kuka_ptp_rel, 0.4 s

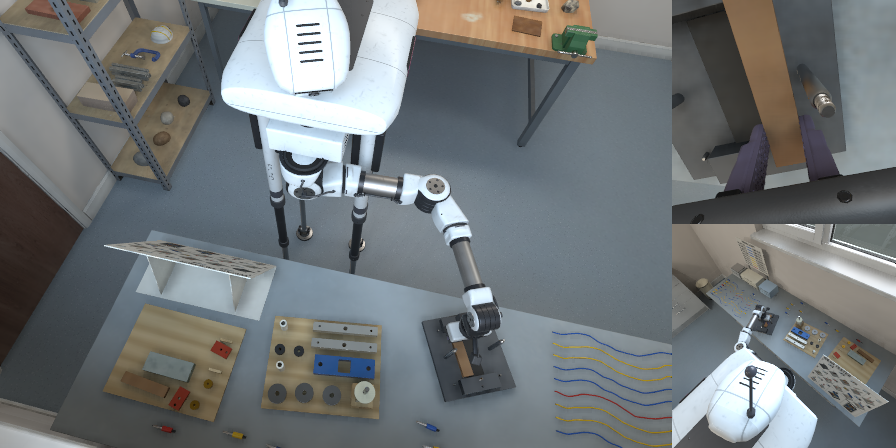R joints -101 90 94 78 89 87 -1, 521 529 83, -1 -1 -100, 40 -92 1, 29. Torso joints 672. Base. Camera 890 210 1284, -48 -8 -87, -22 97 3

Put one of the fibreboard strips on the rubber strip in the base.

PTP_REL {A1 0.01, A2 -0.58, A3 0.58, A4 -0.06, A5 0.46, A6 -0.68, A7 0.02}
GRIP(0.0)
